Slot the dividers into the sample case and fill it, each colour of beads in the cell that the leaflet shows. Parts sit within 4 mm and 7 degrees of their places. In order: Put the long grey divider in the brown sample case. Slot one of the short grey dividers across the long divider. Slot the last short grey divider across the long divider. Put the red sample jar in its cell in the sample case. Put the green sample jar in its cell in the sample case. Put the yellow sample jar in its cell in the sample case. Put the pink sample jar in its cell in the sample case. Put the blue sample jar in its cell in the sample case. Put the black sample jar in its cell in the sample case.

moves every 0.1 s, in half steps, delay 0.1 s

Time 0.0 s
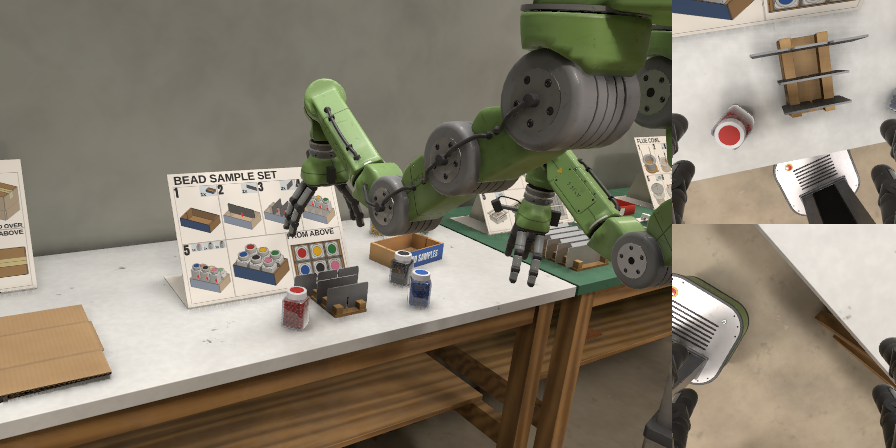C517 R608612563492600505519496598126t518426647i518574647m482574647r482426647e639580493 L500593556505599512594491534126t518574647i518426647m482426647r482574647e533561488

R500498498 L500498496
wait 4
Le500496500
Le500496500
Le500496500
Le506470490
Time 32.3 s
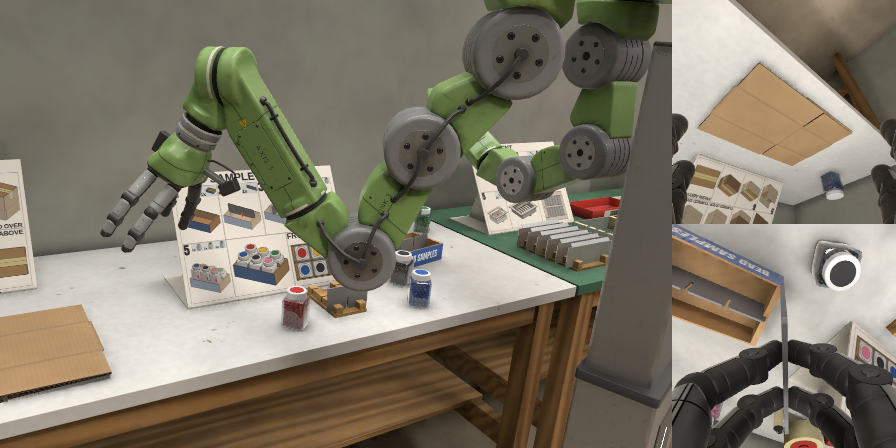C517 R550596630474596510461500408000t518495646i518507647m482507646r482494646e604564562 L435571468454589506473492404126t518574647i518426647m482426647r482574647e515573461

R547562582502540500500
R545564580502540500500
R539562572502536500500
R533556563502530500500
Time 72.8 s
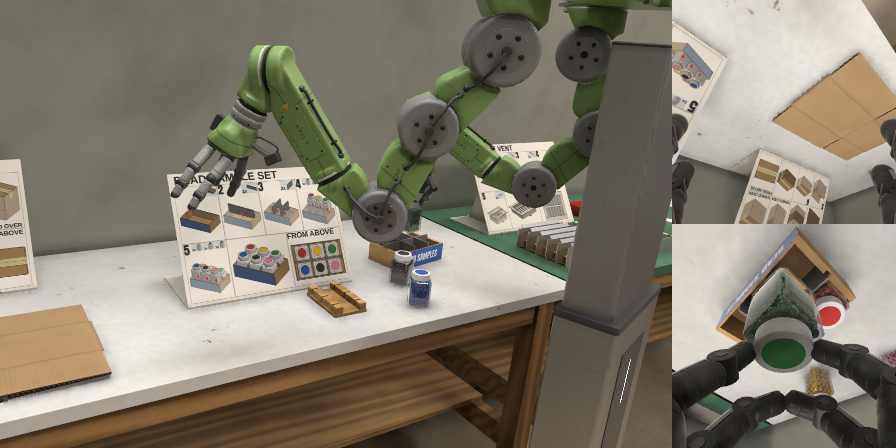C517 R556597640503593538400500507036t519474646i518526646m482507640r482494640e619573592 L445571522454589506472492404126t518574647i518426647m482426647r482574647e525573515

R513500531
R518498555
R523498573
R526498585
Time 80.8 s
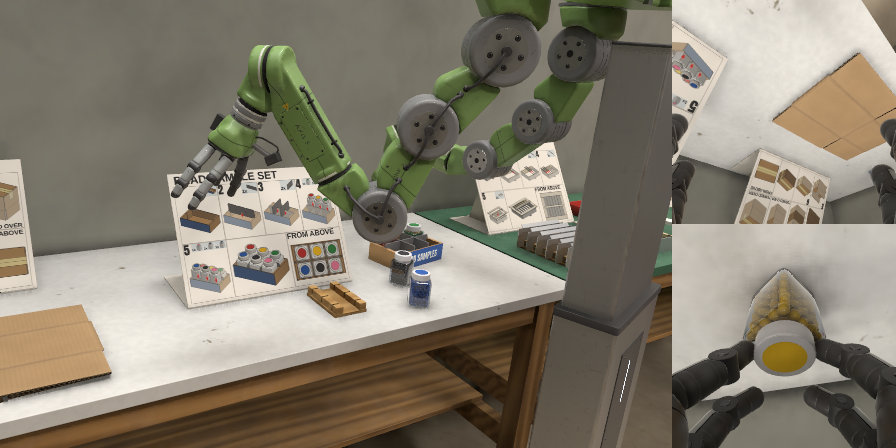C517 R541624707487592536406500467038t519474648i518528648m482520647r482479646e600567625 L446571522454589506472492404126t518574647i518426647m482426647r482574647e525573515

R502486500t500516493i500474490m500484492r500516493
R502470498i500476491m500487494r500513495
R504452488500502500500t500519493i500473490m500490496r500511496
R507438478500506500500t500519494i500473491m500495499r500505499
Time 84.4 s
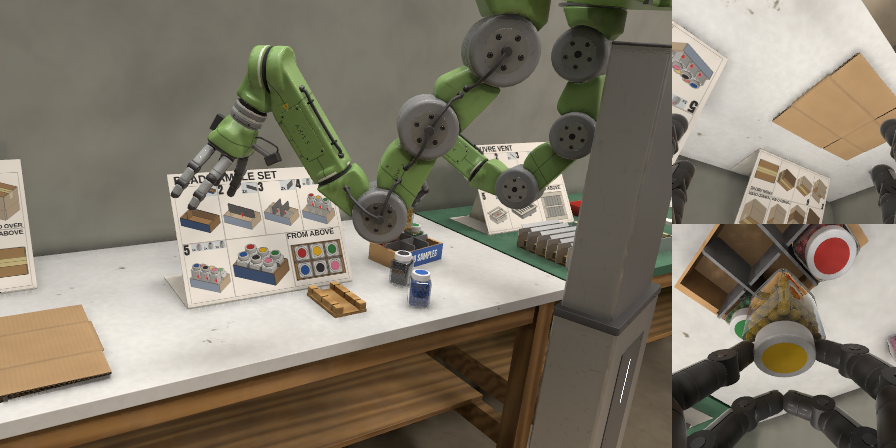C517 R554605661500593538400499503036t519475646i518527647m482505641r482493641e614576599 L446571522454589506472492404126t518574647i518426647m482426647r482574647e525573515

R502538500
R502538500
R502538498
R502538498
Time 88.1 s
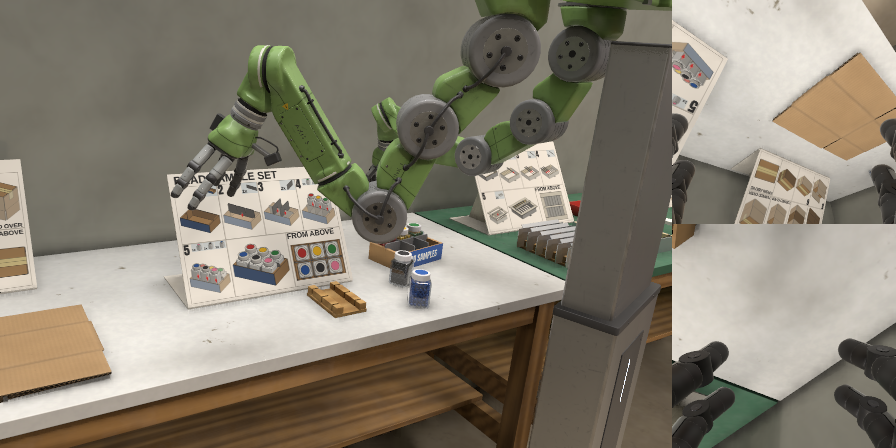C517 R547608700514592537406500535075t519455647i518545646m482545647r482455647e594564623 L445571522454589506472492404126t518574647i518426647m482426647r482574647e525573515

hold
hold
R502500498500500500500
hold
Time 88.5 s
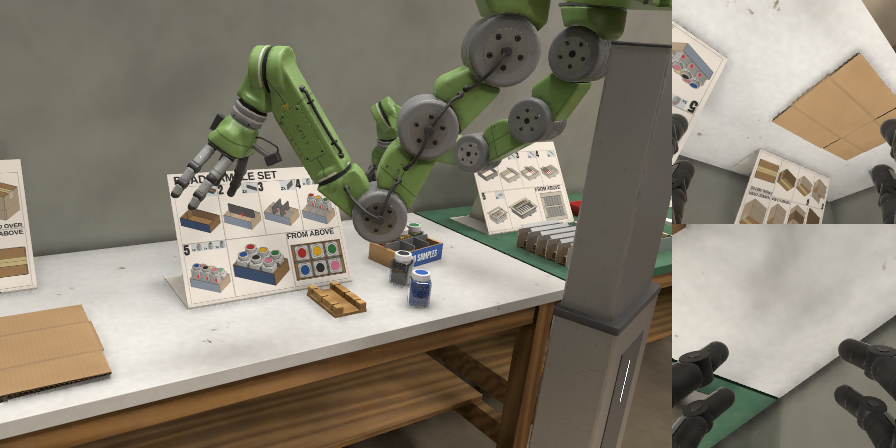C517 R547607701514592537406500535075t519455647i518545646m482545647r482455647e593563625 L446571522454589506472492404126t518574647i518426647m482426647r482574647e525573514

hold
B501501500
B505506500
B512517500
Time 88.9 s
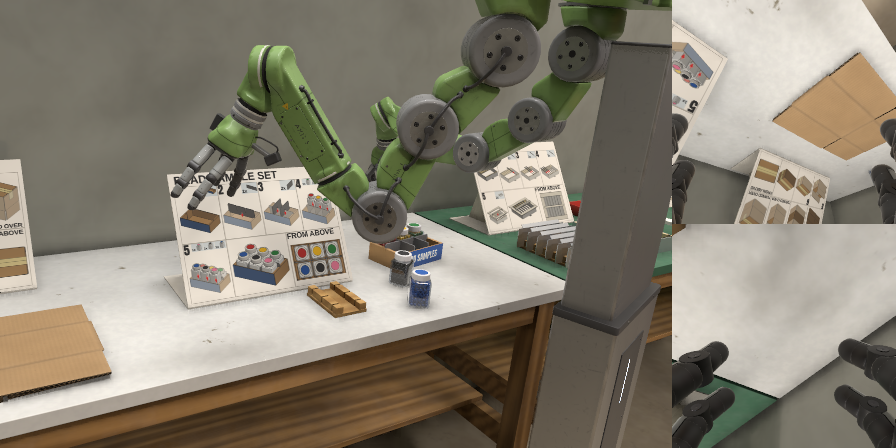C517 R546607701514592537406500535075t519455647i518545646m482545647r482455647e593562625 L445570522454589506472492404126t518574647i518426647m482426647r482574647e525573515

B521529500
B529539500
R486498493 B534546500
B537551500
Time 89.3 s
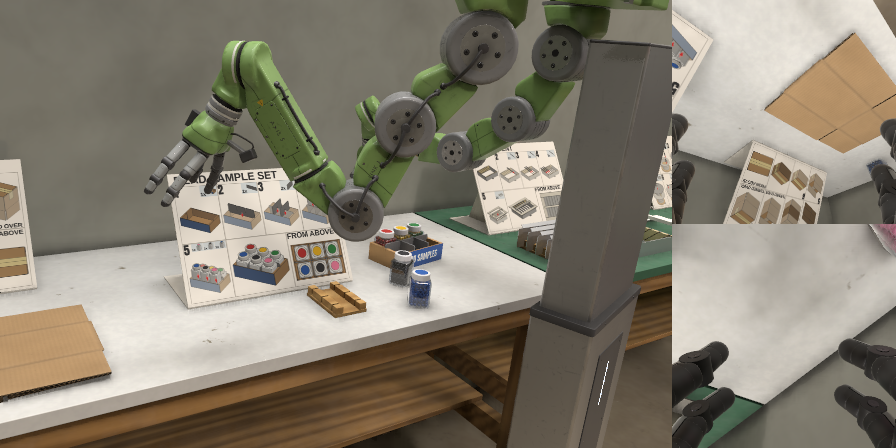C517 R532607698514592537406500535075t519455647i518545646m482545647r482455647e580562622 L431570519454588506472492404126t518574647i518426647m482426647r482574647e512573512

B537551499
B534546499
B528539500
B521529500
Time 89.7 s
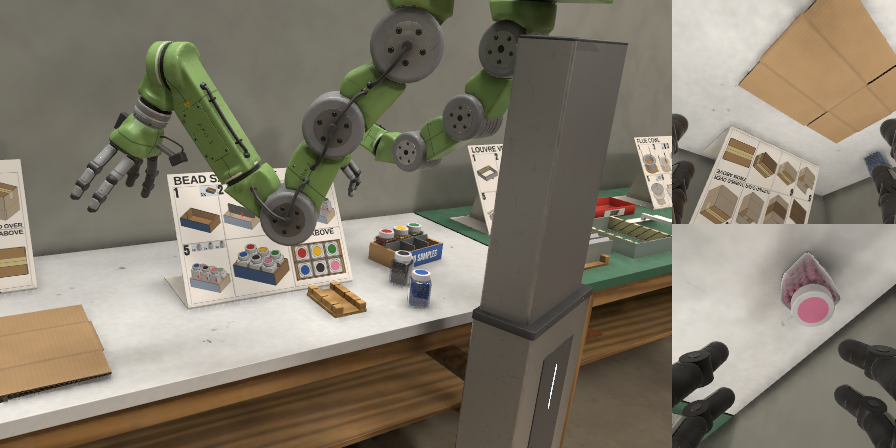C517 R506607692515592537407501536075t519455647i518545646m482545647r482455647e556562616 L404572512455589506472492404126t518574647i518426647m482426647r482574647e488573506

B513518500
hold
hold
hold
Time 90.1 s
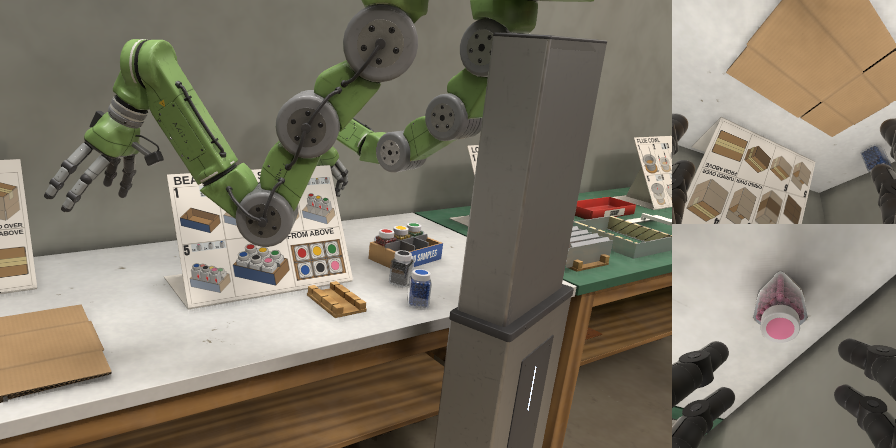C517 R499607690514592537407500536075t519455647i518545646m482545647r482455647e546563614 L397571510454589506472492404126t518574647i518426647m482426647r482574647e478573503

hold
hold
hold
hold
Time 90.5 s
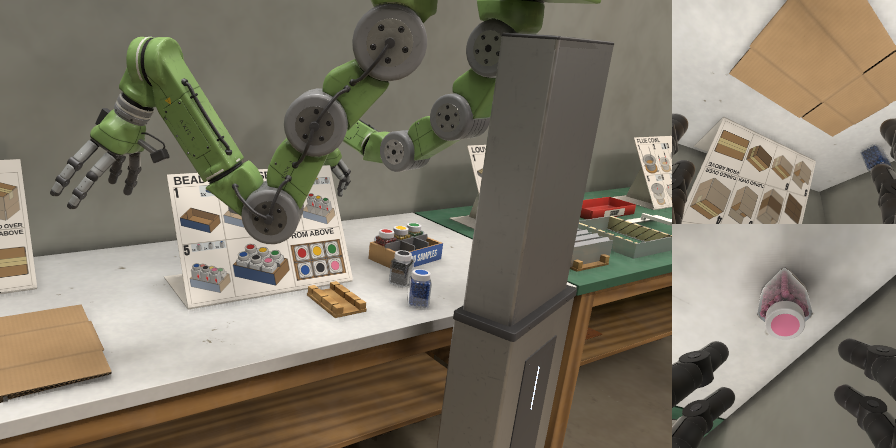C517 R500607691514592537407500536075t519455647i518545646m482545647r482455647e546562614 L399570511454589506472492404126t518574647i518426647m482426647r482574647e478573504

hold
hold
hold
R510506508t500502500i500498500m500498500r500502500
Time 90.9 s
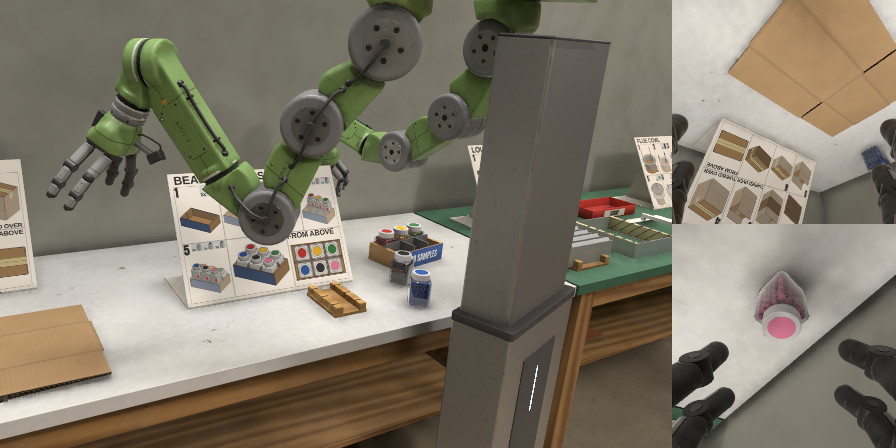C517 R499607690514592537407500535075t519455647i518545646m482545647r482455647e546562614 L398571511454589506472492404126t518574647i518426647m482426647r482574647e478573503

R509518518500502500500t500505500i500494500m500495500r500505500
R513536527t500505500
R515546531502502500500t500505500i500495500m500495500r500505500
R513550525502502502500t500505500i500495500m500495500r500505500
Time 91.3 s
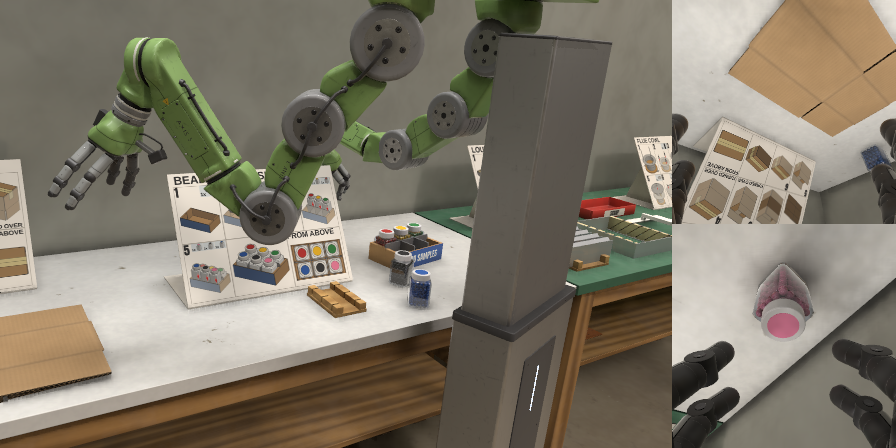C517 R501613694515592537407501537065t519459647i518540646m482541647r482459647e546562616 L398571511454589506472492404126t518574647i518426647m482426647r482574647e478573504

R509546514t500505500m500495500r500505500
R508540504t500504500i500493500m500493500r500507500
R506532500t500501500i500498500m500498500r500502500
R502518498
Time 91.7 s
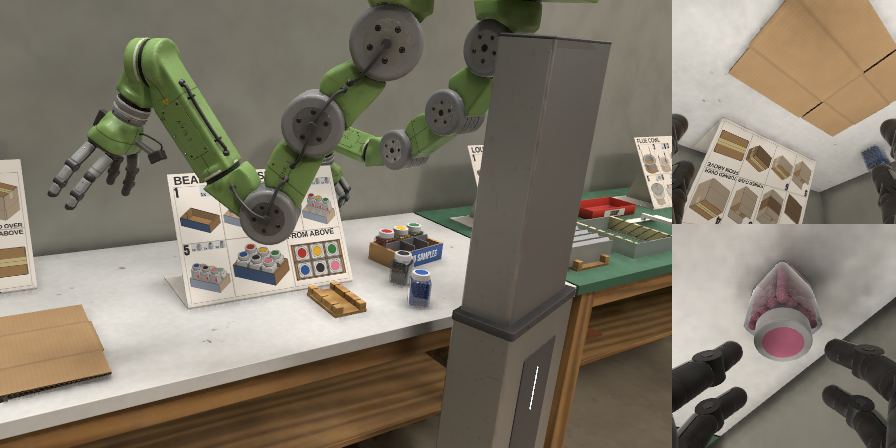C517 R503622697515592537407500537054t519465647i518535646m482535647r482465647e546562617 L398571511454589506472492404126t518574647i518426647m482426647r482574647e478573503

hold
R502500498500500500500
hold
Rt500503500i500498500m500497500r500503500
Rt500508500i500492500m500492500r500508500
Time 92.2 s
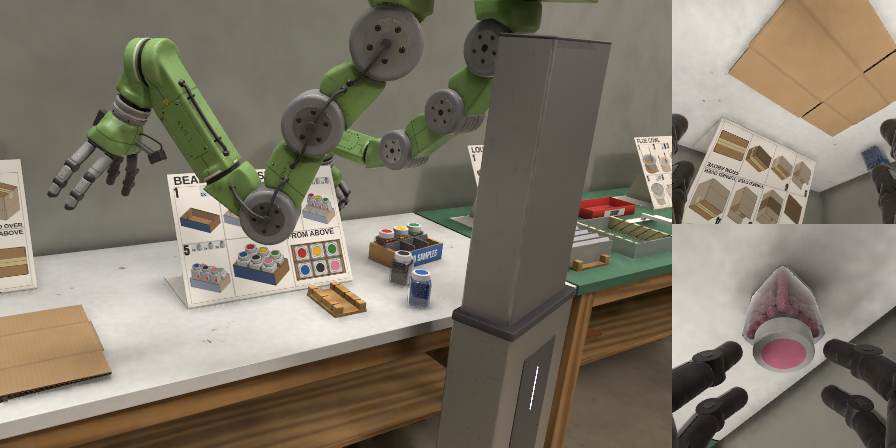C517 R503624697515592537407500537055t519464647i518535646m482535647r482465647e546562617 L398571511454589506472492404126t518574647i518426647m482426647r482574647e478573503

Rt500512500i500488500m500488500r500512500
R502498500t500512500i500488500m500488500r500512500
hold
Rt500505498i500492498m500494498r500506498
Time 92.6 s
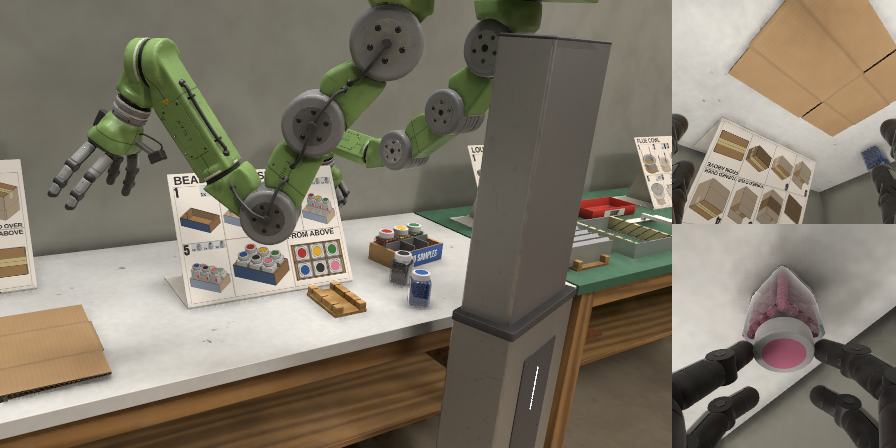C517 R503624697515592537407500537038t519473647i518528647m482525647r482475647e546562617 L398571511454589506472492404126t518574647i518426647m482426647r482574647e478573503

R502498498t500511496i500482494m500488495r500512495
R502486498t500515494i500475491m500483493r500517493
R502470498i500477491m500487494
R500450496500496500500t500519494i500474491m500489496r500511496
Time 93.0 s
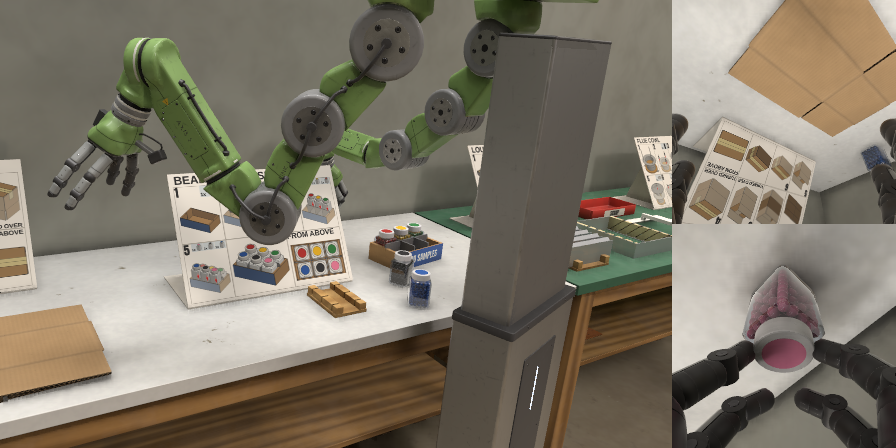C517 R503623697515592537407500537036t519474647i518527647m482512642r482488642e546562617 L398571511454589506472492404126t518574647i518426647m482426647r482574647e478573503

R498438490500492500500m500495499r500505498
R497430484500488500500
R495424480500482500500
R491412474500478500500
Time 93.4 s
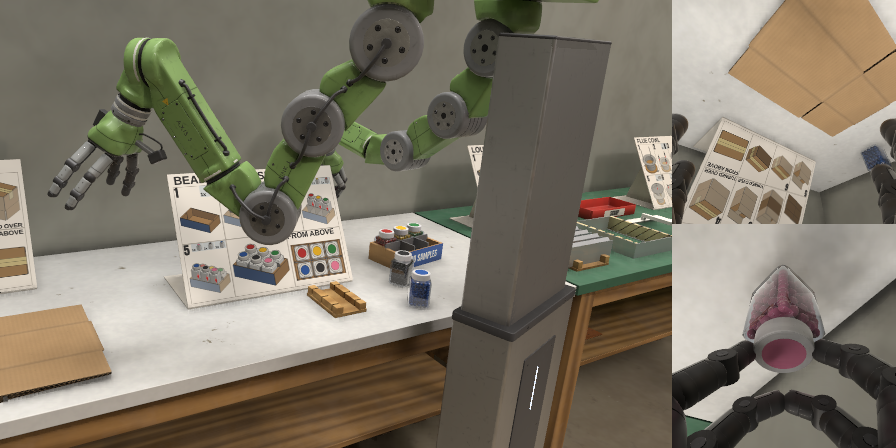C517 R502611696512592538405499532036t519475647i518527646m482506641r482494641e547563616 L398571511454589506472492404126t518574647i518426647m482426647r482574647e478573503

R489406470498474500500
R487410469498474500500
R489422474498478498500
R493442480500484498500
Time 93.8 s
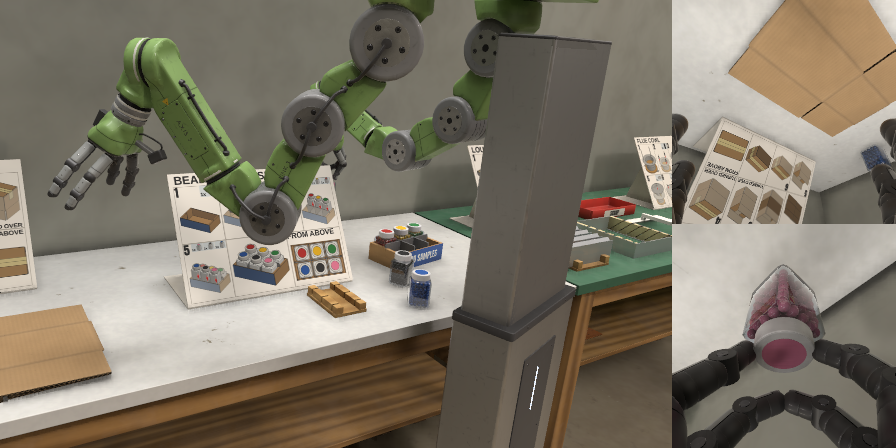C517 R499593690505592540401499515036t519475647i518527646m482506641r482494641e548562613 L398571511454589506472492404126t518574647i518426647m482426647r482574647e478573504

R497460486500488500500
R498480492
R502492498
hold
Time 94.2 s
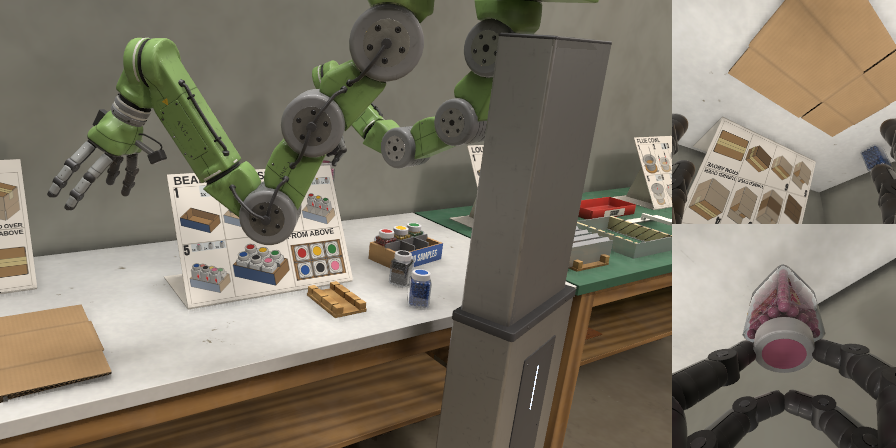C517 R498585687502592540400499507036t519475647i518527646m482506641r482494641e547560613 L398571511454589506472492404126t518574647i518426647m482426647r482574647e478573504

hold
hold
B494500500
B484499500
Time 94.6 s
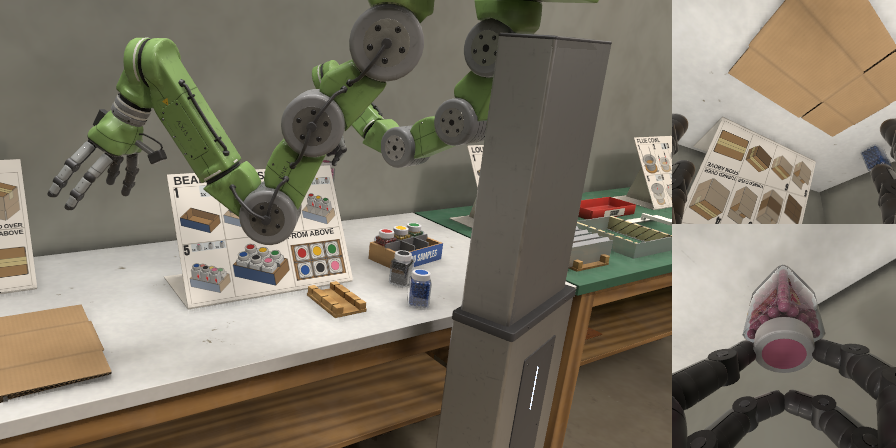C517 R498585687502592540400499507036t519475647i518527646m482506641r482494641e547560613 L398571511454589506472492404126t518574647i518426647m482426647r482574647e478573504

R506496496500500500500 B472498501
R510492492 B461497501
B450497501
B442497501
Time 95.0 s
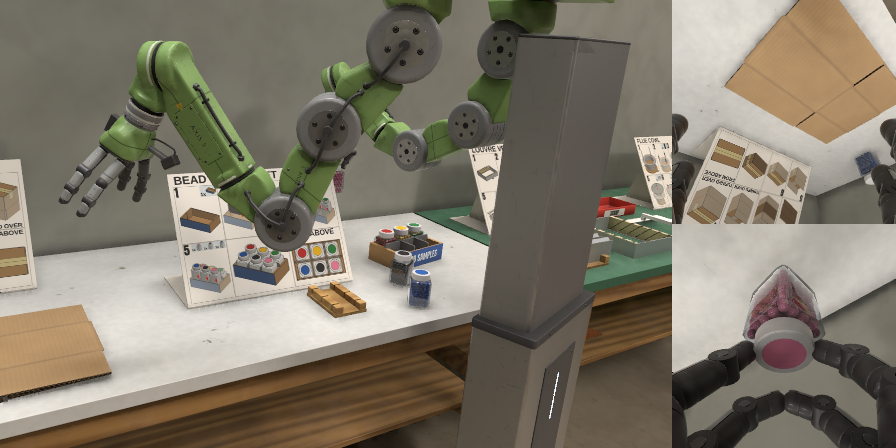C517 R507585680502592540400500506036t519475647i518527646m482506641r482494641e555560607 L407571503454589506472492404126t518574647i518426647m482426647r482574647e486573497

B436496501
B432495501
B431495501
B432496501
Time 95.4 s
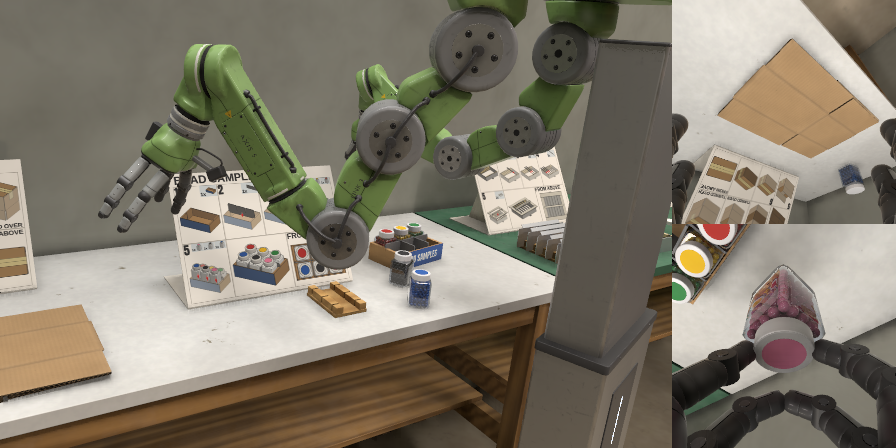C517 R529584663502592540400499506036t519475647i518527646m482506641r482494641e575560591 L430571486454589506472492404126t518574647i518426647m482426647r482574647e507573481

B434496501
B439496501
B446496501
B454497501
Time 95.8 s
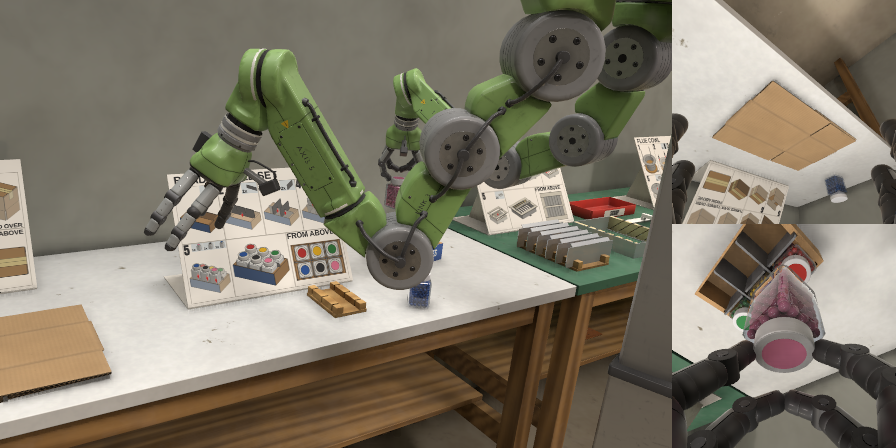C517 R550584647502592540400499506036t519475647i518527646m482506641r482494641e596560575 L452570470454589506473492404126t518574647i518426647m482426647r482574647e528573465

B464498501
B476499500
B488500500
hold
